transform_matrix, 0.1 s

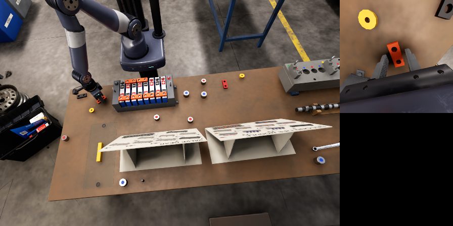R 337 -243 870, 0 0 -100, -78 -62 0, 42. Base. Camera 925 194 1756, -44 -2 -90, 8 99 -7
matrix: 0.620 -0.785 0.001 0.337 -0.785 -0.620 -0.003 -0.243 0.003 0.001 -1.000 0.870; gripper: 0.042
base: 0.000 0.000 0.000

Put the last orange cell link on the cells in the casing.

matrix: 0.619 -0.785 0.002 0.337 -0.785 -0.619 -0.003 -0.243 0.004 0.001 -1.000 0.864
